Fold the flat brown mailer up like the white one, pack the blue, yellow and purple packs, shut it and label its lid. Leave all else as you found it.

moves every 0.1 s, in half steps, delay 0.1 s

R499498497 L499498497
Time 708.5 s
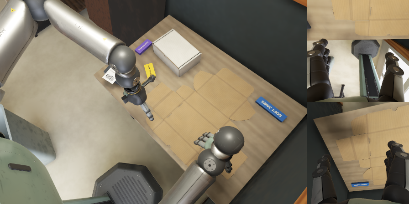C566 R535697279500600500439500579126t500425645i523574647m500574647r477574647e477670217 L466689328500600499561499421126t500576645i523426647m500426647r477426647e409587365

B500503498
B500510494
B501521489
B501532483
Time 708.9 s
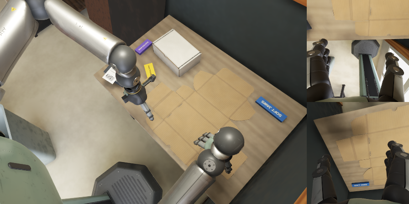C566 R535697279499600500441500580126t500425645i523574647m500574647r477574647e475670219 L466689330500600500560500420126t500576645i523426647m500426647r477426647e409587368

B502541478
B503548474
B503554470
B503559467
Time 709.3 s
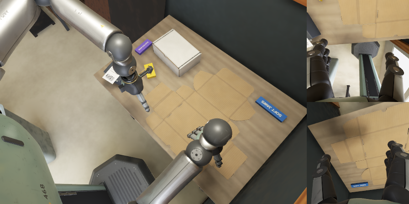C566 R526697287499600500447500585126t500425645i523574647m500574647r477574647e462670231 L461689343500600499553499415126t500576645i523426647m500426647r477426647e408587385

B503560466
B504562466
B504561466
B504559467
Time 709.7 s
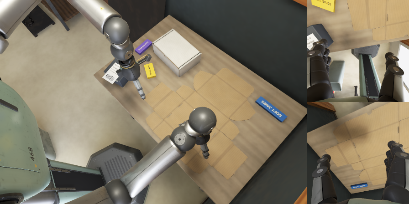C566 R517697297500600500456500590126t500425645i523574647m500574647r477574647e448670247 L459689359500600499544499410126t500576645i523426647m500426647r477426647e410587406

B503554470
B502547474
B502540478
B501532482
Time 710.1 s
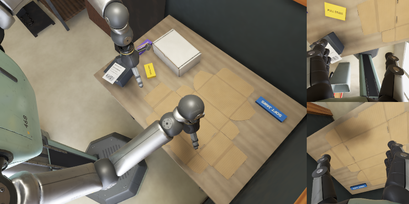C566 R511697305500600500464500593126t500425645i523574647m500574647r477574647e438670261 L458689372500600499536499407126t500576645i523426647m500426647r477426647e414587422

B501522487
B500511493
hold
hold
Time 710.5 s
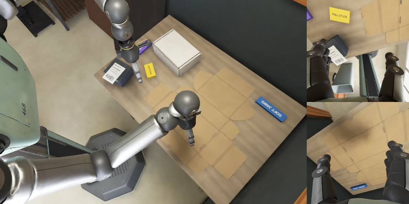C566 R509697308499600499466500594126t500425645i523574647m500574647r477574647e435670265 L458689376500600499534499406126t500576645i523426647m500426647r477426647e415587427

hold
hold
hold
R498498502
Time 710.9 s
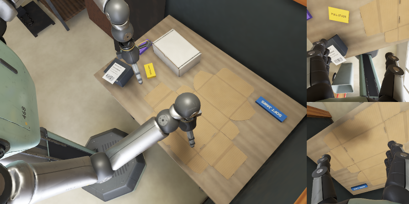C566 R509697307499600500466500594126t500425645i523574647m500574647r477574647e435670265 L458689375500600499534499406126t500576645i523426647m500426647r477426647e415587427

Lt500504498i500495498m500495498r500495498
L499498496t500514492i500486493m500486493r500486493
Lt500522484i500479487m500479487r500479487
Lt500523482i500480487m500480487r500480487
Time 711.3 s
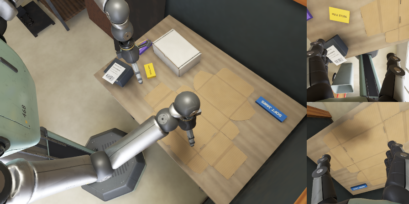C566 R509697307499600500466500594126t500425645i523574647m500574647r477574647e435670265 L458689375500600499534499406126t500582642i523418643m500418643r477418643e415587427

Lt500517485i500483487m500483487r500483487
hold
hold
hold
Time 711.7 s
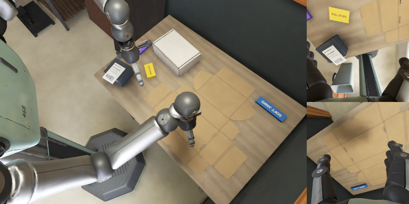C566 R509697307499600500466500594126t500425645i523574647m500574647r477574647e435670265 L458689375500600499534499406126t500600626i523400630m500400630r477400630e415587427

hold
Rt500495498i500505498m500505498r500505498
Rt500486491i500515492m500515492r500515492
Rt500478484i500523486m500523486r500523486
Rt500476481i500522485m500522485r500522485
Ri500517488m500517488r500517488
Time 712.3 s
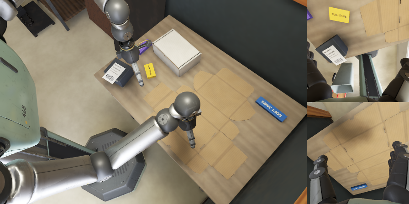C566 R509697307499600500466500594126t500412637i523589638m500589638r477589638e435670265 L458689375500600499534499406126t500602625i523400630m500400630r477400630e415587427

Rt500489491
hold
hold
Rt500503502i500498501m500498501r500498501 L501498506500486500500t500499501i500502501m500502501r500502501
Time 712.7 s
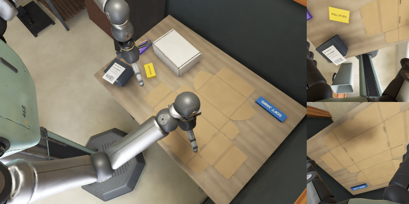C566 R509697307499600500466500594126t500398626i523602629m500602629r477602629e435670265 L458689375500600499534499406126t500602625i523400630m500400630r477400630e415587427

Rt500507505i500494503m500494503r500494503 L505498517500472500500t500496505i500506504m500506504r500506504
Rt500510508i500490505m500490505r500490505 L509498526500458500500t500492508i500509506m500509506r500509506
Rt500511510i500489507m500489507r500489507 L510498533500448500500t500489510i500511507m500511507r500511507
Rt500510508i500489507m500489507r500489507 L511498535500444500500t500487510i500511508m500511508r500511508
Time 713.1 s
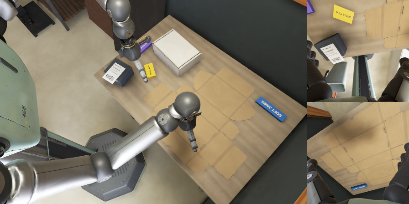C566 R509697307499600500466500594126t500404630i523594634m500594634r477594634e435670265 L459689379500600499556499417126t500598630i523406634m500406634r477406634e412588429

Rt500511508i500489508m500489508r500489508 L511498535502444500500t500487509i500509506m500509506r500510506
Rt500511508i500488508m500488508r500488508 L513498535502442498500t500487509i500510506m500510506r500510506
Rt500511507i500488507m500488507r500488507 L511498535500444498500t500488508i500510506m500510506r500510506
Rt500511507i500488506m500488506r500488506 L511498535500444500500t500489507i500512506m500512506r500511506
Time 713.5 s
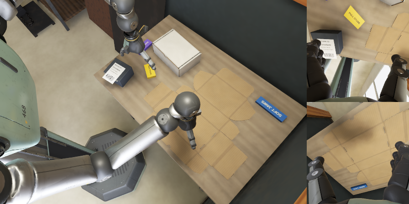C566 R509697307499600500466500594126t500415639i523582642m500582642r477582642e435670265 L463689388500600499586499449126t500584640i523418642m500418642r477418642e408590431

Rt500512504i500488503m500488503r500488503 L513498535500444500500t500488504i500512504m500512504r500511504
Rt500511503i500490502m500490502r500490502 L513498535502442500500t500489502i500512502m500512502r500512502e500488498
Rt500509501i500491500m500491500r500491500 L511498535502444500500t500491501i500510501m500510501r500510501e505480495
Rt500503500i500491500m500491500r500491500 L512496531500450498500t500497500i500509500m500509500r500510500e498490502
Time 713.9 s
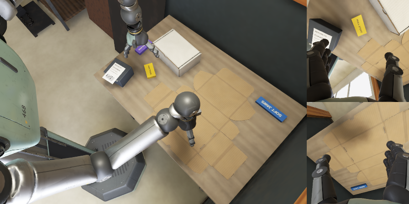C566 R509697307499600500466500594122t500428645i523568647m500568647r477568647e435670265 L466689396500600500600500491121t500571645i523432647m500432647r477432647e407588432

Rt500502500i500490500m500490500r500490500 L509498526500454498500i500510500m500510500r500510500
Rt500504500i500489500m500489500r500489500 L506498520500464500500t500497500i500511500m500511500r500511500
Rt500508500i500489500m500489500r500489500 L503500513502476500500t500493500i500511500m500511500r500511500
Rt500511500i500488500m500488500r500488500 L501498504502488500500t500490500i500511500m500511500r500511500
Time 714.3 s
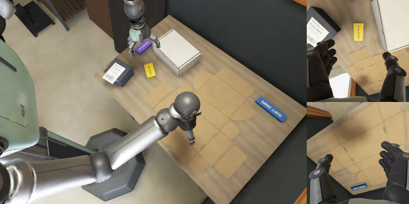C566 R509697307499600500466500594106t500432645i523556647m500556647r477556647e435669265 L468689402500600499597500522106t500568646i523444647m500444647r477444647e406589432

Rt500511499i500488500m500488500r500488500 Lt500489500i500511500m500511500r500511500
Rt500510499i500488500m500488500r500488500 Lt500489500i500504500m500504500r500504500
Rt500510499i500488500m500488500r500488500 Lt500490499i500504500m500504500r500504500
Rt500510500i500488500m500488500r500488500 Lt500490499i500504500m500504500r500504500
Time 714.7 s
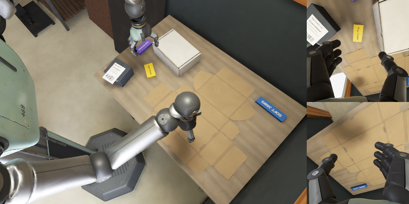C566 R509697307499600500466500594081t500444645i523542646m500542646r477542646e435669265 L468689403500600500597500525085t500557646i523454647m500454647r477454647e407589432

Rt500511500i500488500m500488500r500488500 Lt500489500
R497500495t500512500i500489500m500489500r500489500 Lt500498500i500502500m500502500r500502500
Rt500512500i500495500m500495500r500495500e501506506 L497496495
Rt500511500i500496500m500496500r500496500 Lt500499500
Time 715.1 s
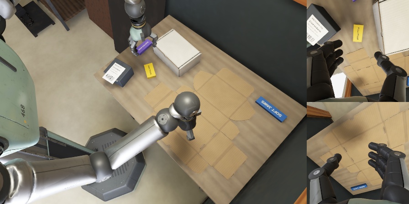C566 R509697306499600500466500594057t500455645i523529647m500529647r477529647e434669265 L468689403500600500597500525073t500548645i523457647m500457647r477457647e406589432

Rt500511500 Lt500495500i500501500m500501500
Rt500511500
R499498496t500505499i500497499m500497499r500497499 Lt500493500i500504500m500504500r500504500
Rt500501500i500499500m500499500r500499500 Lt500501500i500500499m500500499r500500499
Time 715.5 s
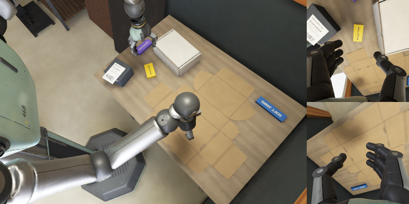C566 R509697307499600500466500594043t500467645i523527647m500527647r477527647e434670266 L468689403500600500597500525070t500546645i523458647m500458647r477457647e406589433

R502496500500500498500t500502500 Lt500499500
R509490508500498492500 Li500498500m500498500r500499500
R519484516497494485500t500512498i500495499m500495499r500495499
R527476526496490481500t500501500i500501500m500501500r500501500
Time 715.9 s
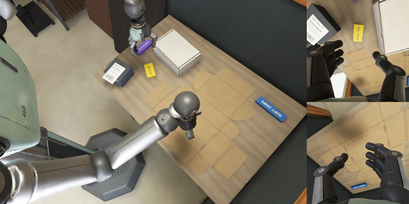C566 R511696308504600499465502594040t500469645i523526646m500526646r477526646e436669265 L468689403500600500597500525069t500544645i523458646m500458646r477458646e406589433

R535468538497488475500t500501500e528486504
R539458549498484469500t500498501e532484503
R539452559499480465500e537482497
R537448569500478461500e544478497
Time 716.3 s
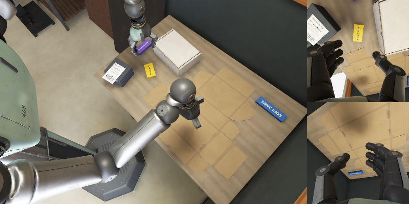C566 R519689318524597498457513589037t500472645i523526646m500526646r477526646e443666265 L468689403500600500597500525069t500544645i523457647m500457647r477458647e406589433

R532446582501474457500e548474496
R522448590502470460500e550470494
R509452596502464462500e553466491
R494464597503458464500e553462489
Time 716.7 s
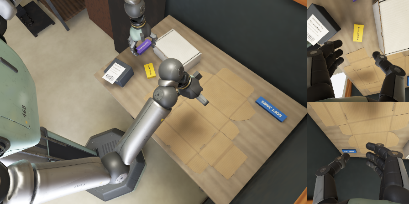C566 R527677337552585506445528579038t500471645i523527646m500527646r477527646e454660263 L468689403500600500597500525069t500544645i523457647m500457647r477458647e406589433

R479482590502456470500e554458487
R464502576499454477500e554454485
R454522562497454487500e554450485
R448540546495456497500e553444489
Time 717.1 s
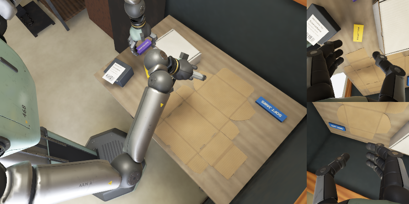C566 R522675356564573525430542557038t500471645i523527646m500527646r477527646e466650260 L468689403500600500597500525069t500544645i523457647m500457647r477458647e406589433

R447550528493460507500e553438491
R450558512491466514500e552432494
R455556499494476521500e551424500
R466550489494484527500e548418506
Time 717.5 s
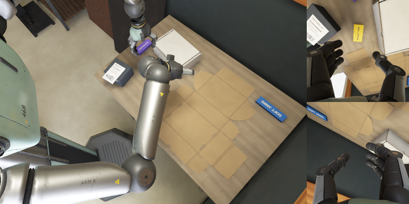C566 R511687363551578536415540534038t500471645i523527646m500527646r477527646e477635258 L468689403500600500597500525069t500544645i523457647m500457647r477458647e406589433

R478542479492492531500e543414511
R488530469491500533500e536414514
R498520459489506532500e530414512
R509514447488512530500e524416511
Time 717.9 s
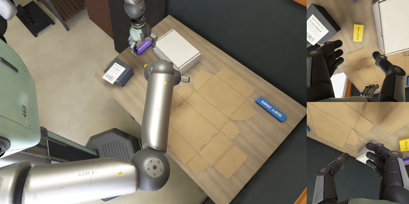C566 R506696357531589533407522529038t500471645i523527646m500527646r477527646e485617260 L468689403500600500597500525069t500544645i523457647m500457647r477458647e406589433

R519504437486516528500e518420510
R527496428485520525500e513426505
R530488424485524523500e511428508
R532482423485526521500e507430506
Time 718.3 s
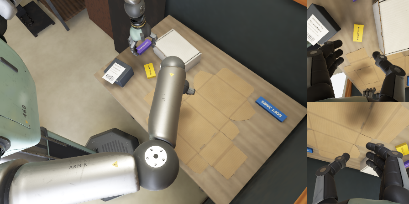C566 R510697345518596522408509538038t500471645i523527646m500527646r477527646e488604260 L468689403500600500597500525069t500544645i523457647m500457647r477458647e406589433

R534474425486528520500e505438505
R533470429487528516500e501444504 Le505500497
R530468435487526512500e499450504
R526466442490524510500e497458505
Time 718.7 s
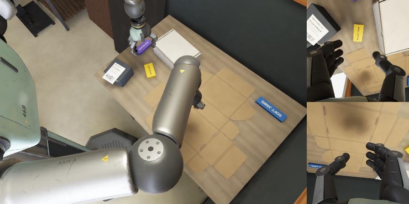C566 R519692327507599508419501558038t500471645i523527646m500527646r477527646e489586259 L468689403500600500597500525069t500544645i523457647m500457647r477458647e406588433

R521470449490522508500e496468507
R517474459493520507500e496476507 L498498498
R512476470495514505500e496478507
R507484477497510504500e497484505
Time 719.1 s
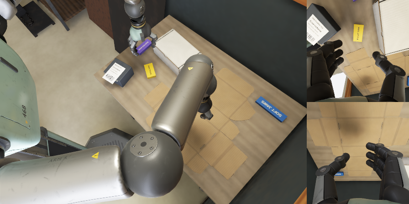C566 R523685317501600501429500571038t500471645i523527646m500527646r477527646e488579258 L468689402500600500597500525069t500544645i523457647m500457647r477458647e406589433

R504490489
R499496494
hold
hold
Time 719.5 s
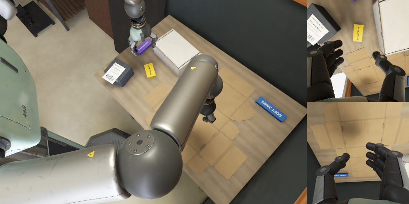C566 R524684315500600500431500573038t500471645i523527646m500527646r477527646e488578258 L468689402500600500597500525069t500544645i523457647m500457647r477458647e406589433

hold
R498504498 L498502498
R498514498e500520510 L498512498e505512497
R498526498e500534510 L498526498e505526497
R496538497e500544508 L498538498e505538497
